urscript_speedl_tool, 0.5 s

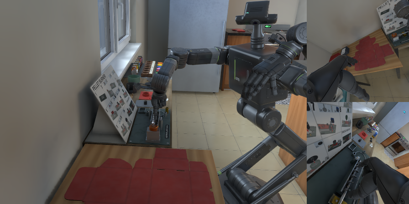R 22 552 1269, 0 100 -1, -2 1 100, 56, tips 15 -2 125, 15 95 125, 6 44 73, -10 41 64, -21 39 58. L 364 296 864, 0 100 0, 96 0 28, 96, tips 15 12 123, 21 -106 124, 4 -106 125, -13 -107 122, -28 -104 102. Base. Camera 630, 1 36 93, 100 -2 0

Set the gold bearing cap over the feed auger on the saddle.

speedl(in_tool([-0.025, 0.202, -0.044, -0.02, -0.06, -0.32]), a=5) # right
rq_move(159) # right
set_thumb([0.001, 0.020, 0.000]) # right
set_index([0.000, -0.017, 0.000]) # right
set_middle([0.000, 0.000, 0.000]) # right
set_ring([0.000, 0.000, 0.000]) # right
set_little([0.000, 0.000, 0.000]) # right
speedl(in_tool([0.001, 0.000, 0.000, 0.00, 0.00, 0.00]), a=5) # left
rq_move(0) # left
set_thumb([0.000, 0.000, 0.000]) # left
set_index([0.000, 0.000, 0.000]) # left
set_middle([0.000, 0.000, 0.000]) # left
set_ring([0.000, 0.000, 0.000]) # left
set_little([0.000, 0.000, 0.000]) # left
set_base([0.000, 0.000, 0.000])
